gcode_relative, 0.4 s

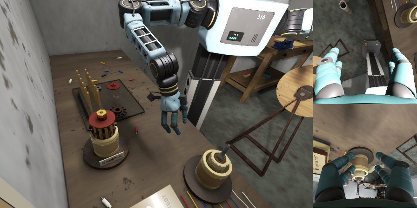R 449 -322 988, 21 33 -92, -84 54 0, 46, tips 18 -31 131, 19 32 131, -19 32 131, -19 -32 131. L 421 150 1259, 0 0 -100, 0 -100 0, 112, tips 19 66 131, 19 -66 131, -19 -66 131, -19 66 131. Base. Camera 819 -469 1390, -76 13 -63, 7 99 11

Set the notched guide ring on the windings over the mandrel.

T1 G91 G1 X-59.6 Y-63.4 Z-24.2 A-5.0 B2.9 C-2.8 S41.5
T1 M100 (thumb) 0.0 -1.2 0.1
T1 M100 (index) 0.0 1.4 0.2
T1 M100 (middle) 0.0 0.7 0.1
T1 M100 (ring) 0.0 -1.1 0.2
